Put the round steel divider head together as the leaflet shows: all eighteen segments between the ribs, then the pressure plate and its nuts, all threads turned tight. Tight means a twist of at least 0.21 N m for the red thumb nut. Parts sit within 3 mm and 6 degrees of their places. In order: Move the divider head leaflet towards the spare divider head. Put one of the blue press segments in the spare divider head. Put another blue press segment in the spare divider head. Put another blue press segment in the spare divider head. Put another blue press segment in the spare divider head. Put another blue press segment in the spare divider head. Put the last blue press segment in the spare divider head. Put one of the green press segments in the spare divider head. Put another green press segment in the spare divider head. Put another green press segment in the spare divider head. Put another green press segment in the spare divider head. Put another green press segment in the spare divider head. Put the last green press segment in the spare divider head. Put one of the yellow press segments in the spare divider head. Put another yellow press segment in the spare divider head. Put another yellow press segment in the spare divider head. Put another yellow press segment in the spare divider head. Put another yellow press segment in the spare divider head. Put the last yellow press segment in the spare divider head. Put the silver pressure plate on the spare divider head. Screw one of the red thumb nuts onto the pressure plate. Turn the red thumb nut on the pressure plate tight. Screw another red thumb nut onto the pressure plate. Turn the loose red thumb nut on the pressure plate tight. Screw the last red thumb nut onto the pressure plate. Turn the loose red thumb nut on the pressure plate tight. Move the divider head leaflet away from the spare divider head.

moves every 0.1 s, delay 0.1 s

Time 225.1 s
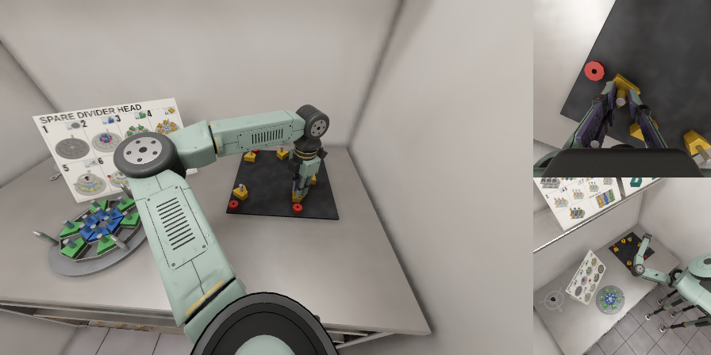C544 R528614353500600500450500587020e447555313

hold
hold
hold
hold
hold
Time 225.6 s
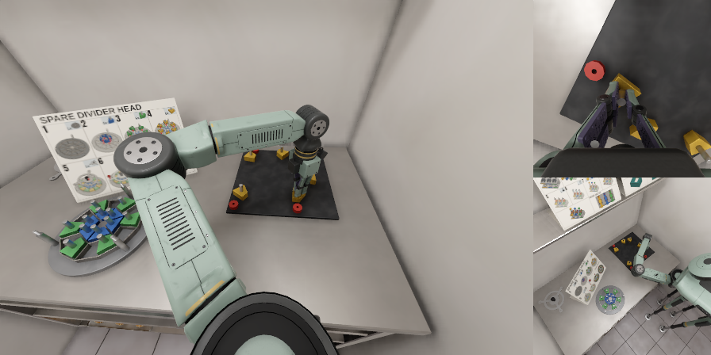C544 R528614353500600500450500587011e447555313

hold
hold
R499491499
R495482499500501500500
R483472498
R470468496500502500500
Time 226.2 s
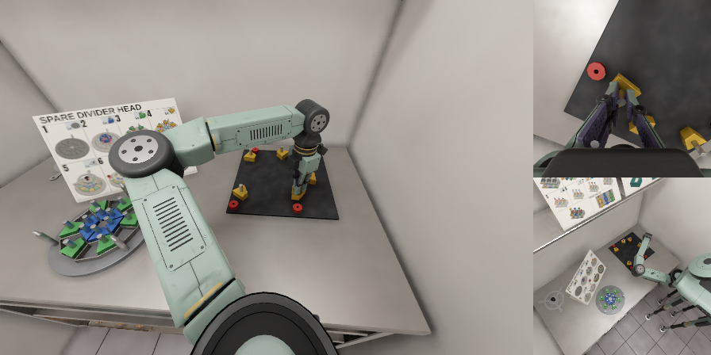C544 R526609353500600500451500587011e447553312

R458472495500503500500
R451479494500504500500
R447487493500504500500
R445492492499505501500
R446495493499505501500
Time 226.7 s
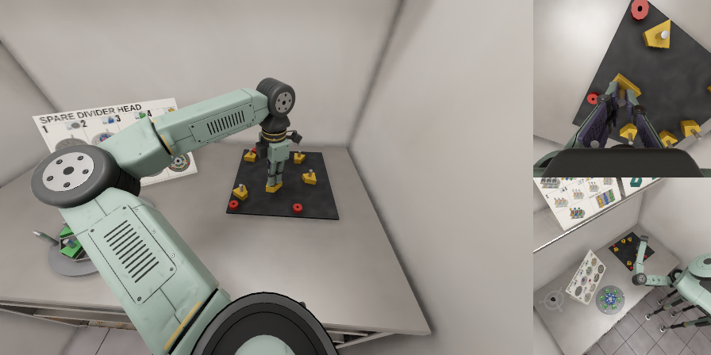C544 R502597349501600501456500590011e433551296

R446497493500505501500
R446499493500506501500
R445500493500507500500e482499461
R446500493499507500500e485497462
R445500493500506501500
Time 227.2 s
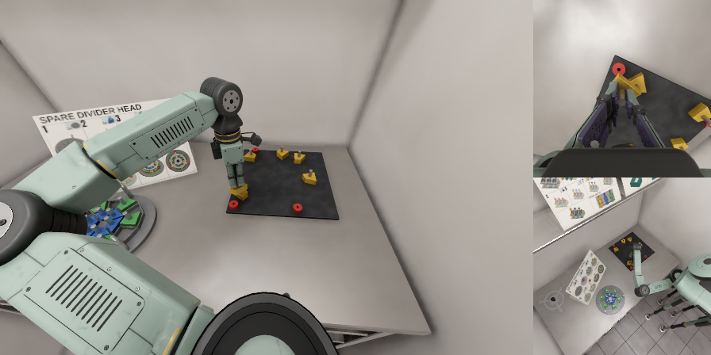C544 R473596345501600500466500594011e420555277

R445500493500506501500e490500467
R446500493500507501500e493494467
R445499493500507500500e494498471
R444500493500506500500
R446501493500506501500e497500477
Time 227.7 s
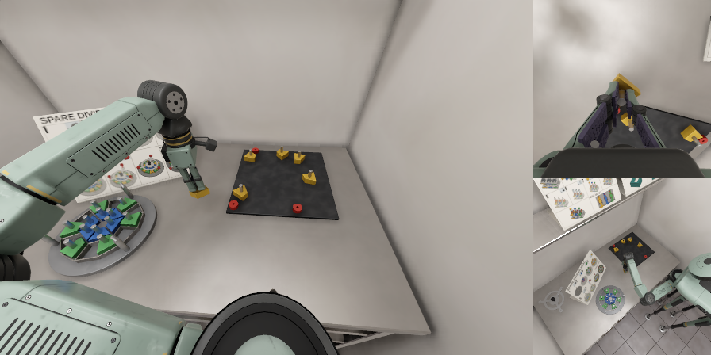C544 R444597342501600500478500598011e415555260

R445500493500506501500e500492478
R446499493500506501500e500495483
R444499492500506501500
R445501492500505501500
R446500493500504501500
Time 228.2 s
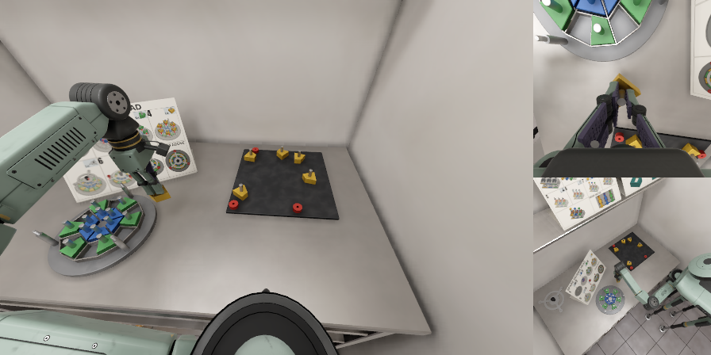C544 R415596337500600500489500599011e414555250

R447500494500504501500
R450502494500504501500
R464512496
R482522499
R495522500
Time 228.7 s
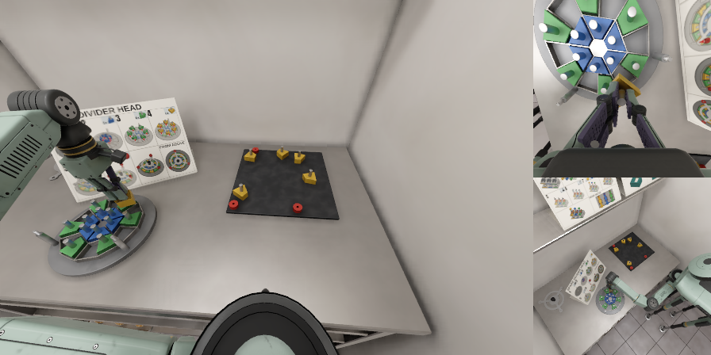C544 R391600334500600500495500600011e413558249

R500516500
R500508500
hold
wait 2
R501501500
R501504501500499500500
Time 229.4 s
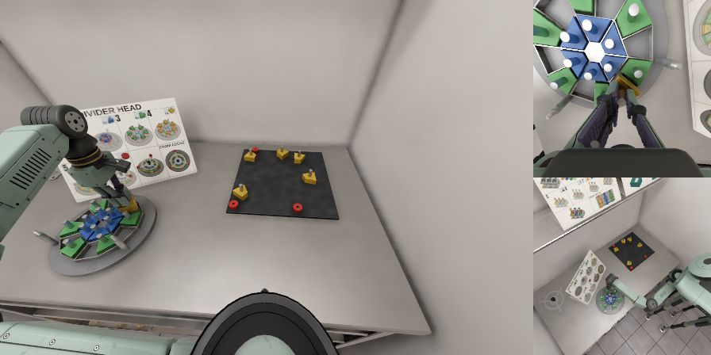C544 R391605334500600500495500600010e412562248

R500506501500497500500
R500506500500497499500
R500506500500498499500
R500506500500499500500
R500505500
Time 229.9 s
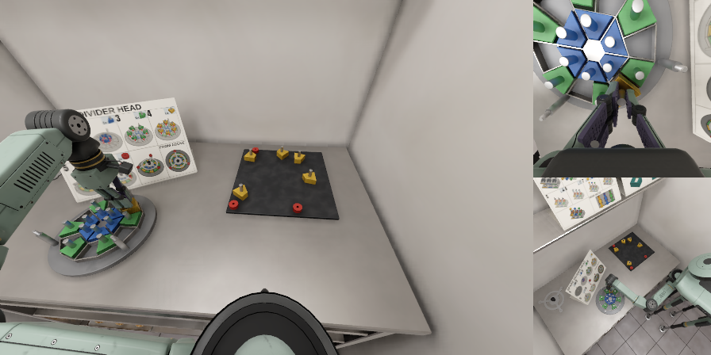C544 R391608334500600500491500600011e412563248

R500505500
R500505500
R500506500
R500504500
R500504500
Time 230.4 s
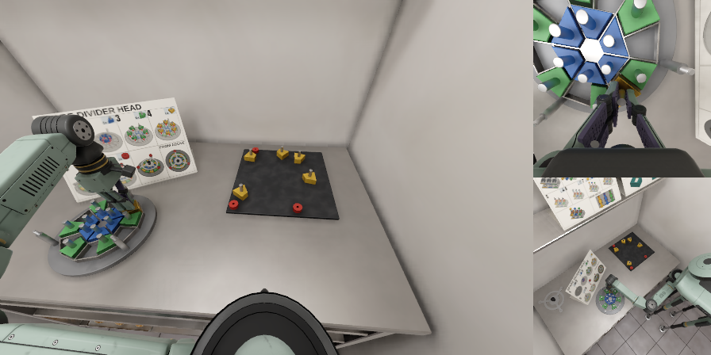C544 R391611334500600500491500600011e412564247

R500503500
R500503500
R500502500500500500510
hold
hold
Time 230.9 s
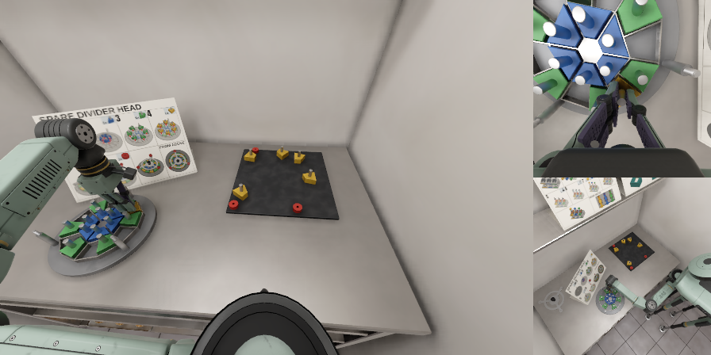C544 R391613334500600500491500600011e411565247

hold
hold
hold
R500492500
R501483500
R506472502
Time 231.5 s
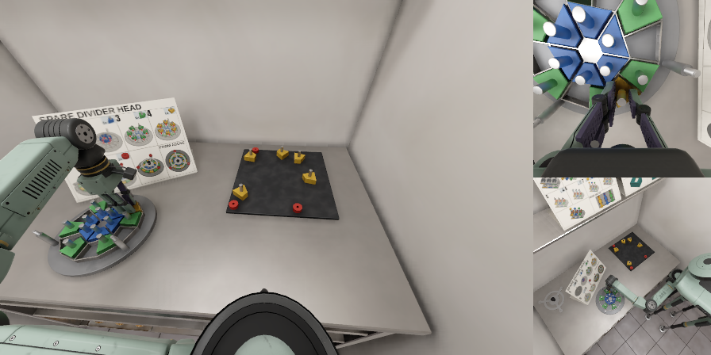C544 R391612334500600500491500600021e412565247

R514469504
R530478507500502500500
R544490511500503500500
R552498513500504500500
R554499514500505500500
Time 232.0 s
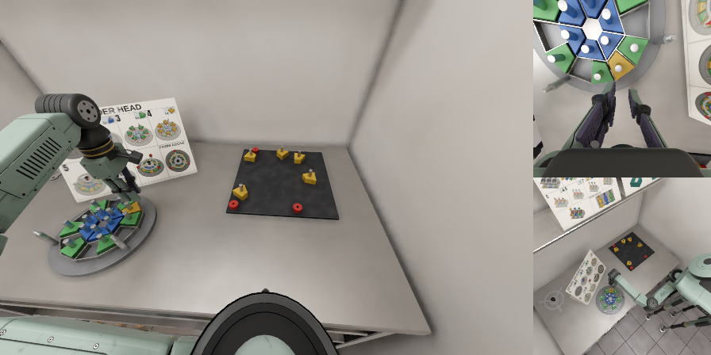C544 R402600337500600500493500600021e413558249

R552499512500505499500
R551500512500505499500
R552500513500505499500
R552500513500505499500
R552500513500506499500
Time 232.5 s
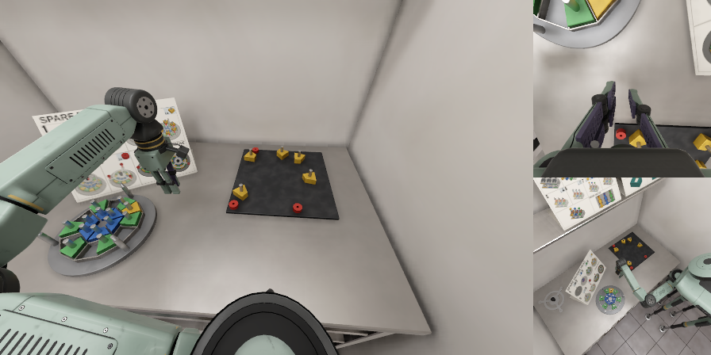C544 R430600344499600500502500600021e414556257

R552500512500506500500
R552500512500505500500
R553501513500505499500
R551501513500504499500
R549502512500504499500
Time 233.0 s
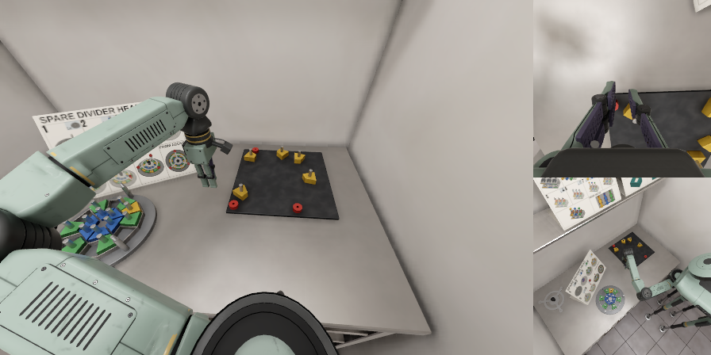C544 R458600351500600500512500599021e419554271

R543504510500503500500
R533507508500502500500
R518510505
R506511502
R500507500
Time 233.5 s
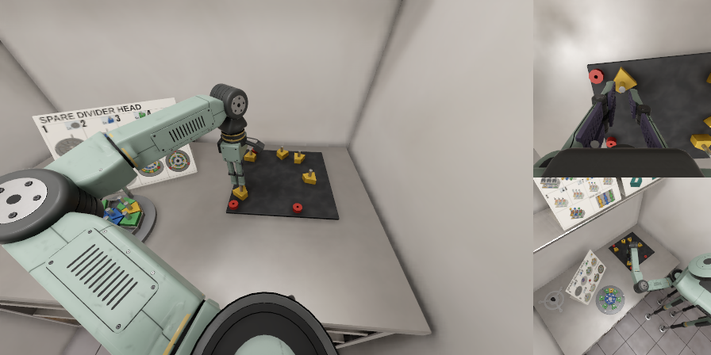C544 R478603356499600500516500599021e424553284

hold
hold
R499508500
R499516500
R500519500
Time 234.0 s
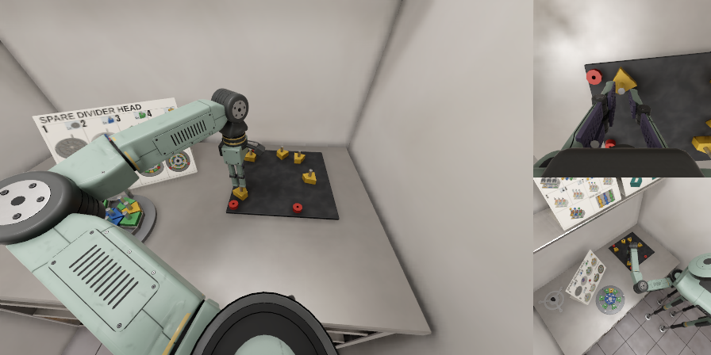C544 R478606356500600500516500599021e424554284

R500517500
R500512500
R500508500
R500504500
hold
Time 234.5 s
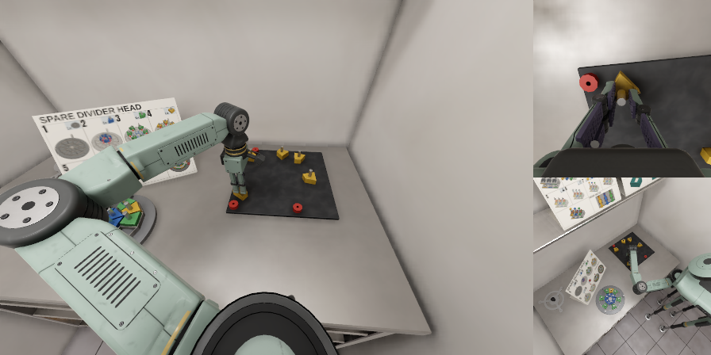C544 R477614356500600500516500599021e423558284

hold
R500500500500500500486
hold
hold
hold
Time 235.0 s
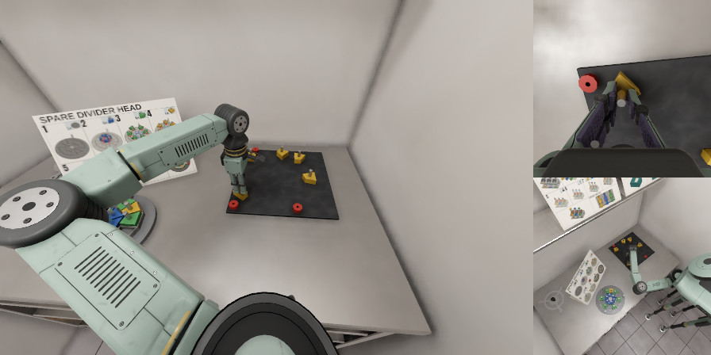C544 R477614356500600500516500599013e423558284

hold
hold
hold
hold
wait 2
R499491500
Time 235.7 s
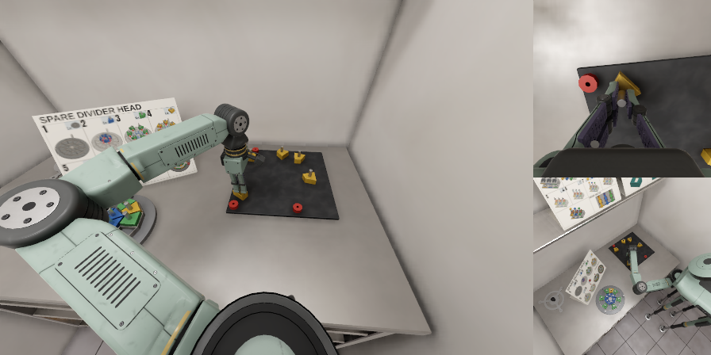C544 R477614356500600500516500599011e423558284

R496482499
R486471497500499500500
R474466494500498500500
R462469492500496500500
R455477489500495500500
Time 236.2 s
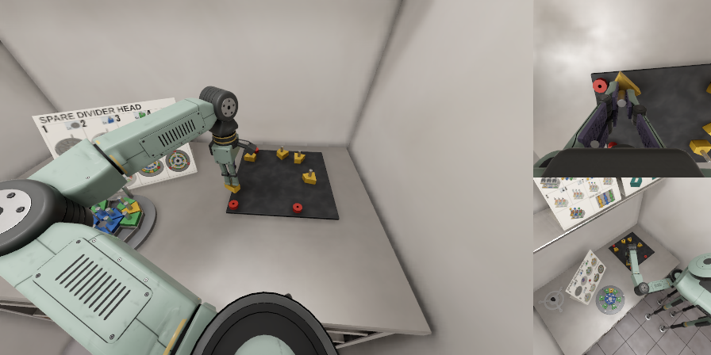C544 R467600354500600500513500599011e421553277

R450484489500494500500
R449489488500493500500
R447493488499492500500
R448496488500491501500
R446498488500491501500
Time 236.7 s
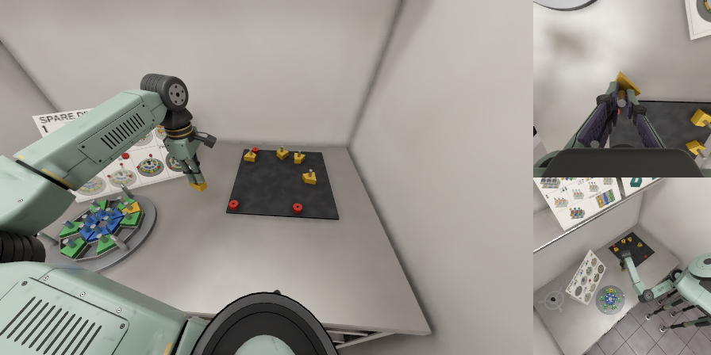C544 R443595348501600500502500600011e417553265

R446499488500491501500
R446500488499490500500
R447500488500490501500
R448500488500490501500
R447500488500490501500
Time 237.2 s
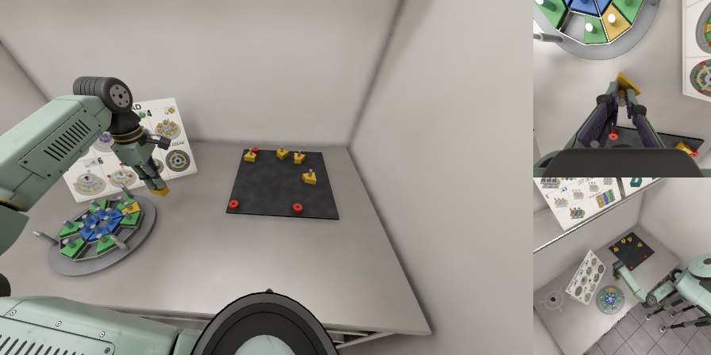C544 R415594341500600500484500599011e414555254

R447500488500491501500
R447500488500491501500
R447500488500491501500
R448500489500491500500
R447500489500492501500
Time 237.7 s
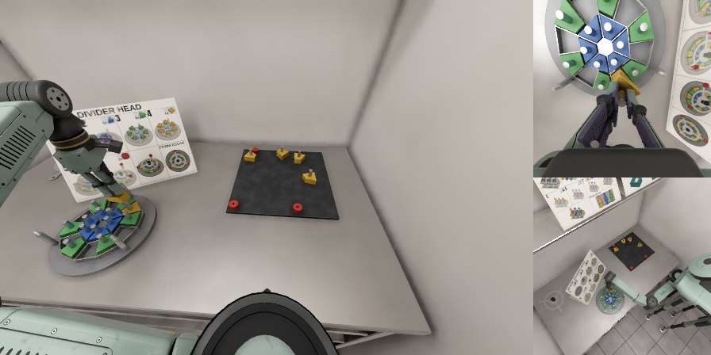C544 R387594335501600500468500595011e414556251

R448501489500493501500
R448503488500494501500
R451507489500495501500
R465516493
R481524497500498502500
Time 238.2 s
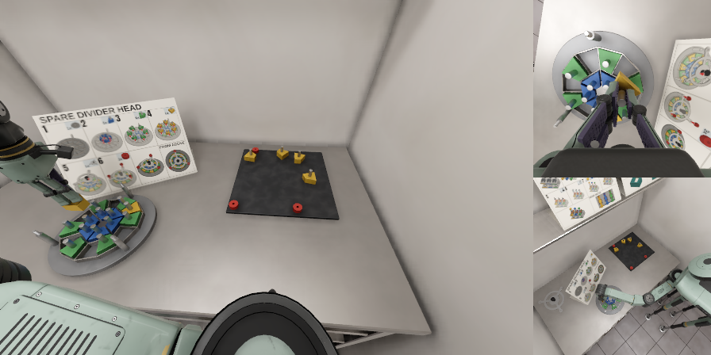C544 R360597328501600500457501590011e414557259

R493524500
R499516501
R501508501
hold
R500500500
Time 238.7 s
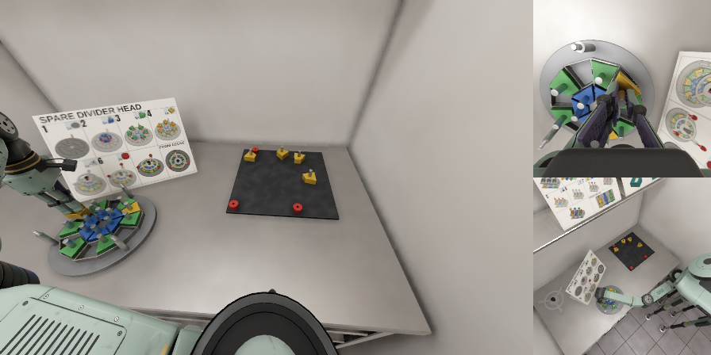C544 R357605328500600500456500590011e413562259

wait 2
R500502500500501500500
R500505500500502500500
R500506500
R500506500500501500500
R500505500500501500500
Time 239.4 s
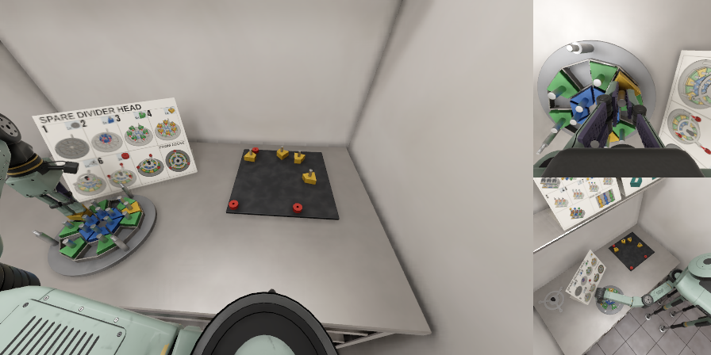C544 R357607328500600500457500590011e413563258

R500506500
R500506500
R500505500
R500505500
R500504500
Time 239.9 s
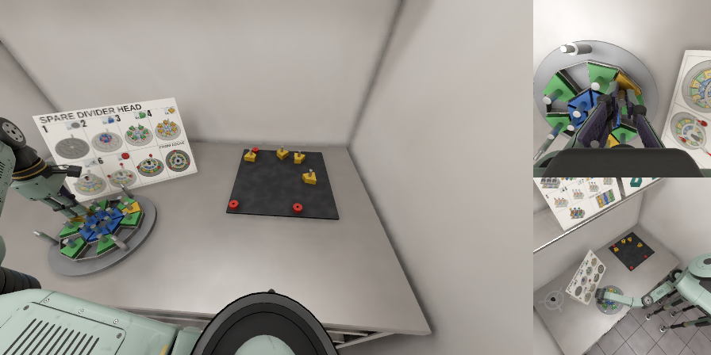C544 R357610328500600500458500591011e413564258

R500504500
R500503500
R500504500
R500503500500500500510
R500502500500500500509
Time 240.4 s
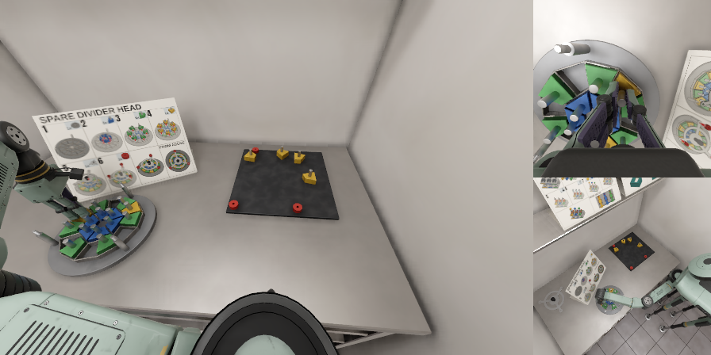C544 R357613328500600500458500591011e412565257

hold
hold
hold
hold
R500491500
R502481501
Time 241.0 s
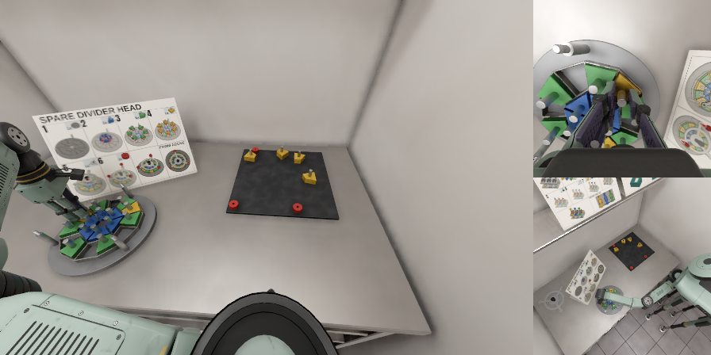C544 R357613328500600500458500591020e412566257

R509474503
R519473505500501500500
R534483508500502499500
R546494512500502499500
R552500513500502500500
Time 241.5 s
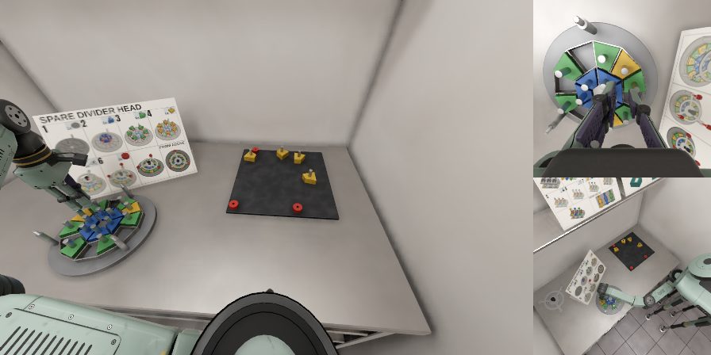C544 R370602331500600500460500592020e413560254

R554500514500502500500
R554500513500503499500
R554501514500503498500
R554501514500503499500
R553500514500503499500
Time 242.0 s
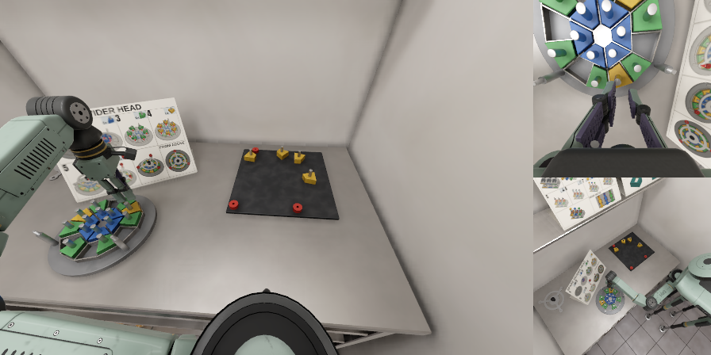C544 R396602338499600500464500593020e413559250

R554500514500504499500
R554500514500504499500
R555500514500504499500
R552500513500504499500
R554500514500504499500
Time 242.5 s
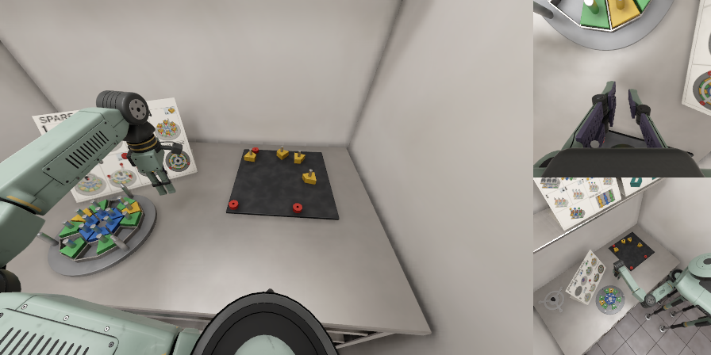C544 R424602345499600500471500596020e414557256

R554500514500504499500
R553500514500504499500
R553500514500504499500
R554500514500504500500
R554500514500504500500
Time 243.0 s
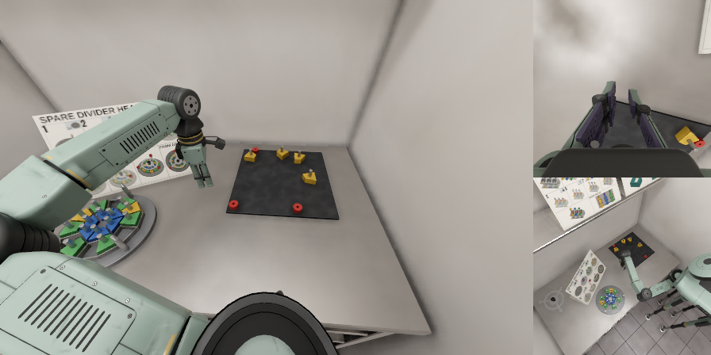C544 R453602353500600500478500597020e417555269

R553500513500504499500
R553500513500504499500
R554500514500504500500
R553500514500504500500
R554500514500504499500
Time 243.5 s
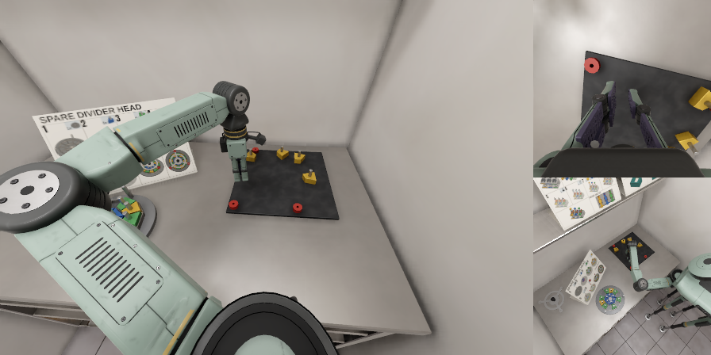C544 R481602360499600500485500599020e426552287

R554500514501504499500
R552500513501503500500
R553500513500503500500
R554500514500503500500
R553501514501503499500
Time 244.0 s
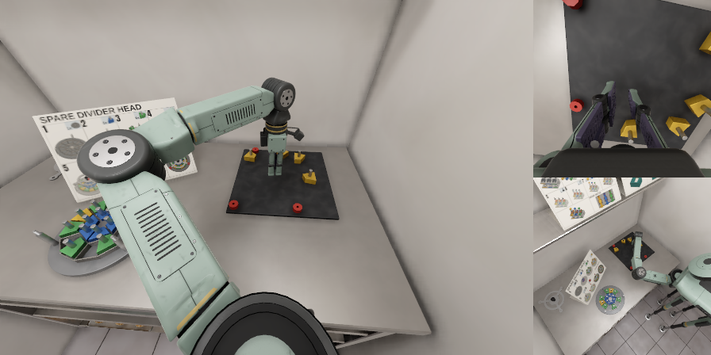C544 R512602368499600499492501600020e446550309

R553501513501503499500
R551502513
R547503512501502500500
R538505510501502500500
R526505507
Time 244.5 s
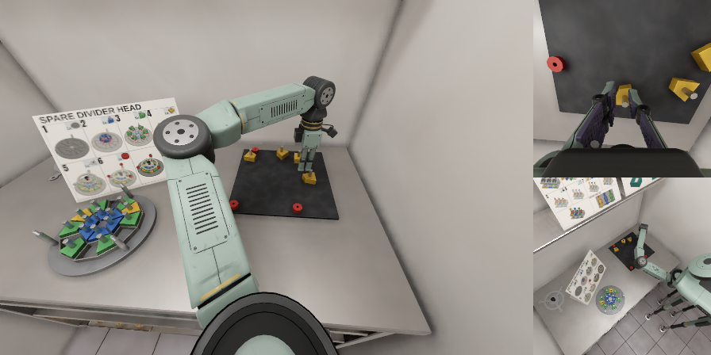C544 R536603374499600500496500600020e462550320

R517506505
hold
R502501500
hold
R500500500
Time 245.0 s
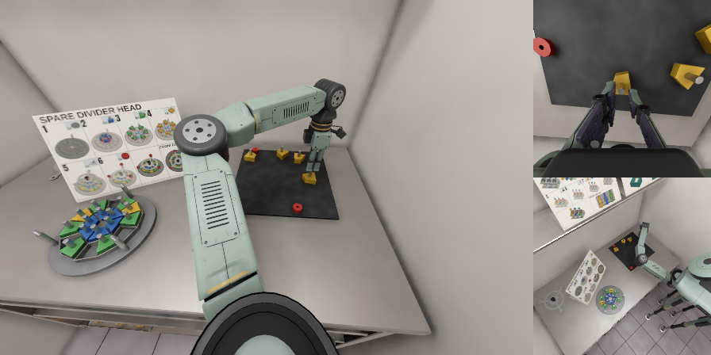C544 R542605376500600500496500600020e469551324

R500502500
R500508500
R500515500
R500518500
R500517500
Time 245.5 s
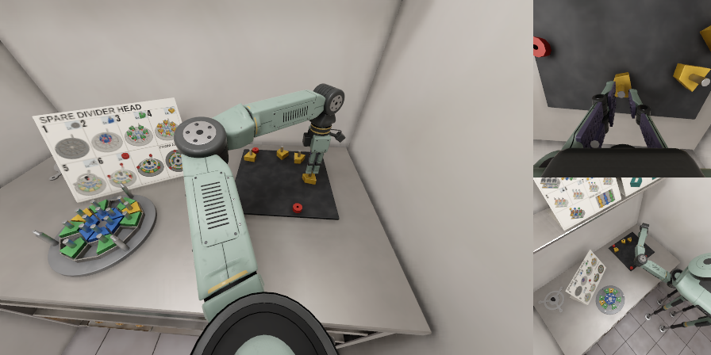C544 R542609376500600500496500600020e468553324

R500513500
R500508500
hold
R500501500
R500500500500500500486
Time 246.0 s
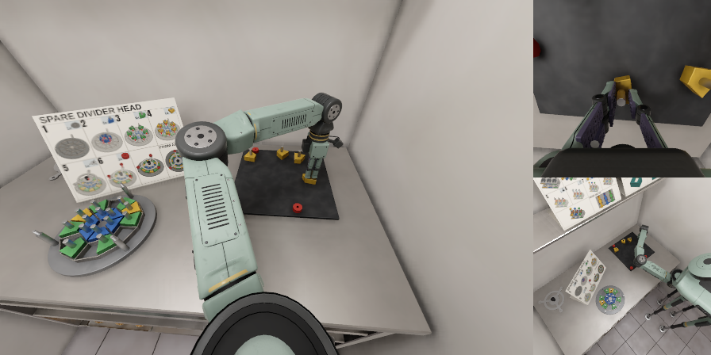C544 R542614376500600500496500600020e468555325

hold
hold
hold
hold
hold
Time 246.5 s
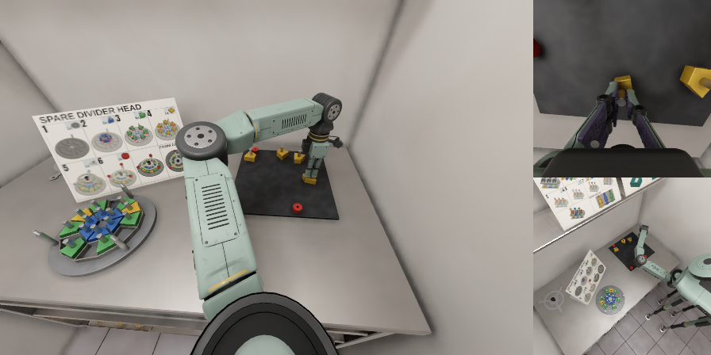C544 R542614376500600500496500600011e468555324

hold
hold
R499490499
R495480498
R484469494500501500500
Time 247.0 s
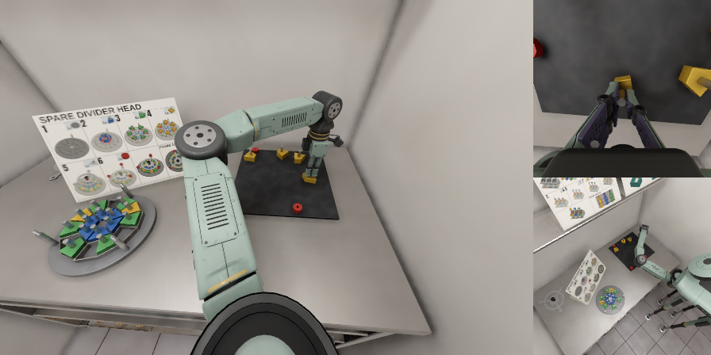C544 R541610376500600501496499600010e467554324

R471465489
R459468484500502500500
R452477480499502500500
R448485479499502500500
R447490478499503500500
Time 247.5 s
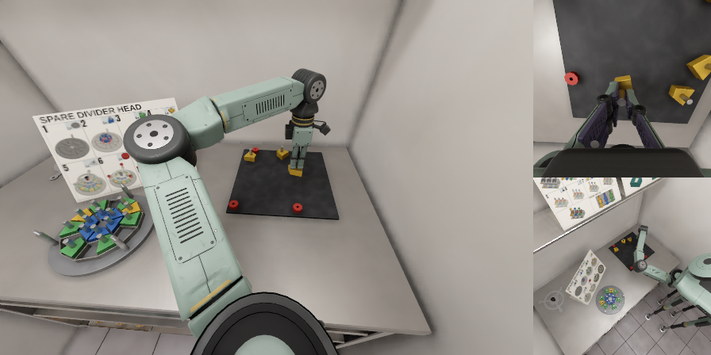C544 R523597368500600501499499600010e454548314

R446495478499503500500
R445497478499503501500
R445499478499503501500
R445500477499504500500e467504459
R444501477499504500500
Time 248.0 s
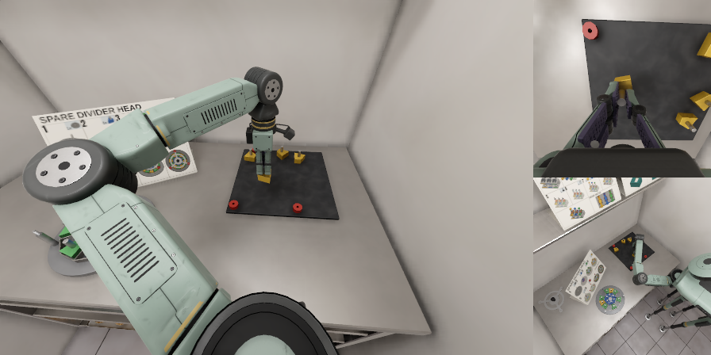C544 R495594357500600501504499600010e434548296

R445500478499503500500
R446500478499503501500
R446500478499504501500
R447500478500504500500
R445500478500504500500e487498453
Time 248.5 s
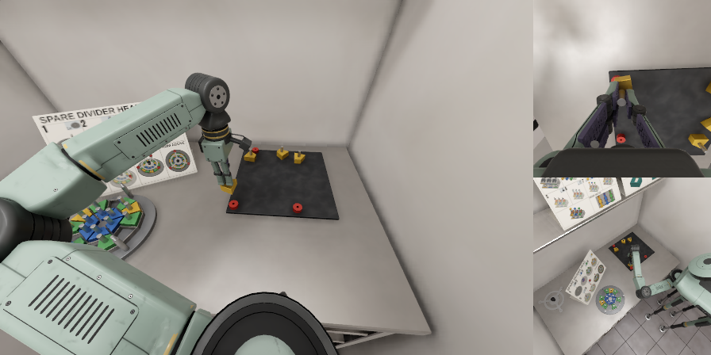C544 R466594345500600500511500599010e419553273

R445500479499504500500e491494453
R445500478499503501500
R447501478500503501500
R447500479500503501500e499496463
R446499478500503500500e502491465
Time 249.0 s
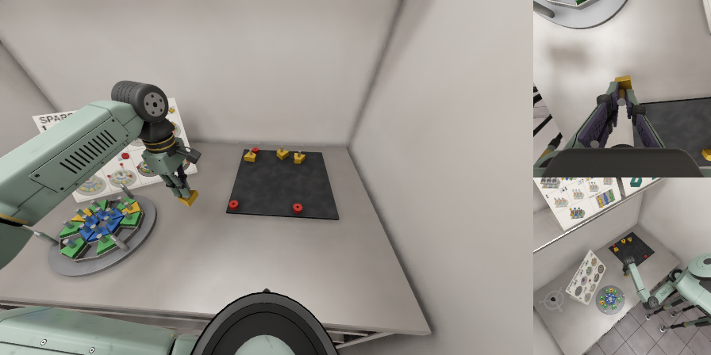C544 R438595333500600501518499598010e414555250

R447499479500503500500
R446501478500503501500
R447502479499503501500e502500477
R446503478e505492478
R449505479500502500500e503497483
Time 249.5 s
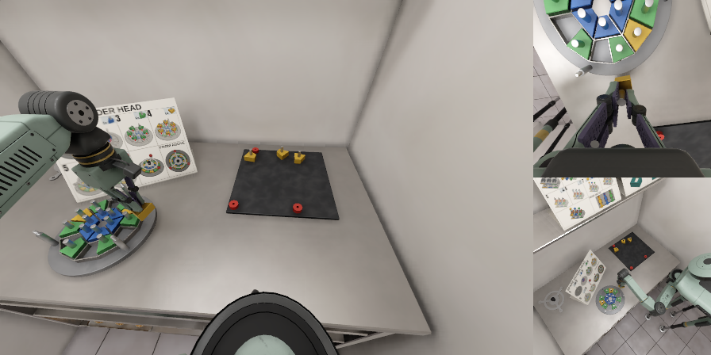C544 R409595321500600500523500597010e414555234

R461514485
R476523491500501501500
R489524496
R497518499
R501510500
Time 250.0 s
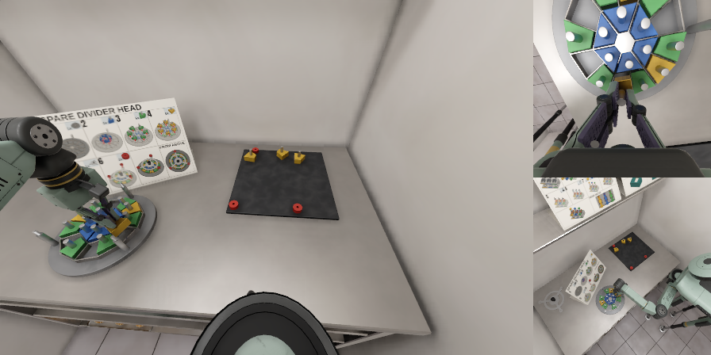C544 R394604315500600500525500597010e414558228

hold
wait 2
R500501500
R500503500
R500505500500499500500
R500506500
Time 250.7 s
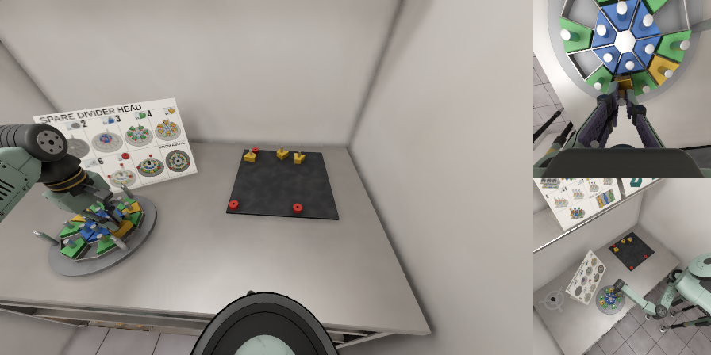C544 R394606315500600500525500597010e414560228

R501506500
R501505500
R500505500
R500505500
R500505500
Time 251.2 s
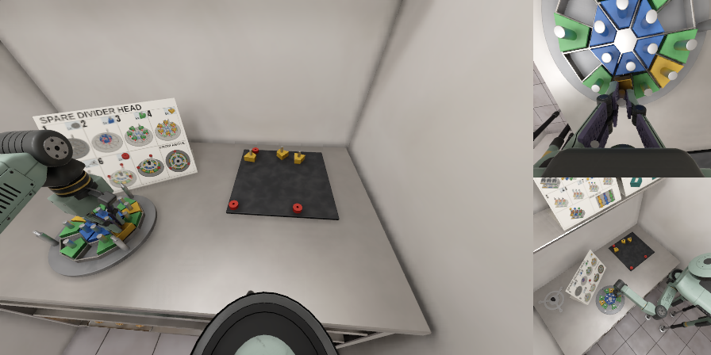C544 R395609315500600500524500597010e414561227

R500505501
R500504501
R500504501
R500504500
R500504500
